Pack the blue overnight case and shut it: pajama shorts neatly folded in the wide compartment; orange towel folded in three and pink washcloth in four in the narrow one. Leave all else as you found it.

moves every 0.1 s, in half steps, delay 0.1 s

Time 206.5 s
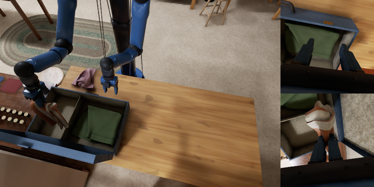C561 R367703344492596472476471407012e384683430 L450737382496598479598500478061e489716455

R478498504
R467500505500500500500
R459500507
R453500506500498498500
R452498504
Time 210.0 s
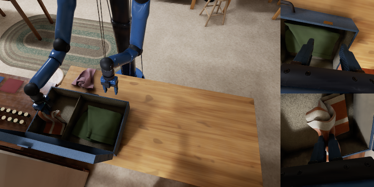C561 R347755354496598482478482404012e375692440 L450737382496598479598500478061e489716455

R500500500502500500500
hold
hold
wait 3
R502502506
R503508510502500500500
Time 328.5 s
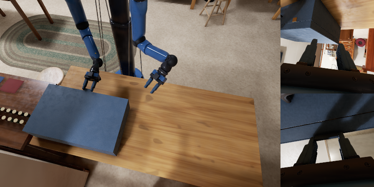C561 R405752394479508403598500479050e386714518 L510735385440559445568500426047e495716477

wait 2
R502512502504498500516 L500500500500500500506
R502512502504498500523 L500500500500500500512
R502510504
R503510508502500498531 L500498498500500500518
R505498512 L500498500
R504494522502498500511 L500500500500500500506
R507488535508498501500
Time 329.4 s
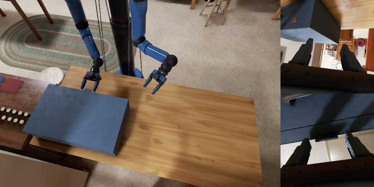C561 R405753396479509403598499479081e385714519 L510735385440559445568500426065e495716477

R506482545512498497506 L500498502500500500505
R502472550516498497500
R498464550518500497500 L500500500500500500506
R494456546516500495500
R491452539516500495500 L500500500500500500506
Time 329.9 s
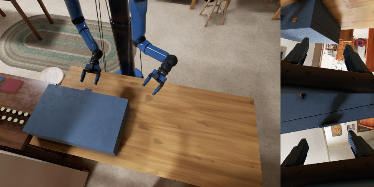C561 R406746408481521404598500480094e376710529 L510735385440559445568500426082e495716477

R489454531516500497500
R492462523512500497500 L500500500500500500506
R493474515508500499500
R495484508506500500500
R498492502
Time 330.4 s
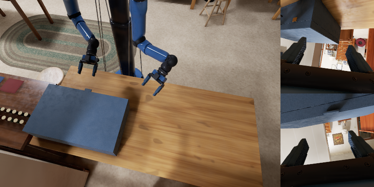C561 R403736416482534408598500481094e370706536 L510735385440559445568500426094e495716477

hold
R500500500
hold
hold
hold
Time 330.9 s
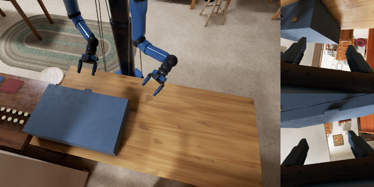C561 R403735417482536408598500480094e370705537 L510735385440559445568500426094e495716476

hold
hold
hold
hold
hold
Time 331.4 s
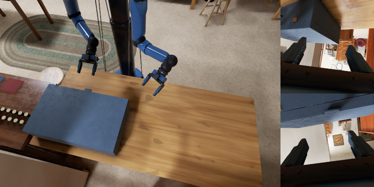C561 R403735417482536408598500480094e370705537 L510735385440559445568500426094e495716476

done
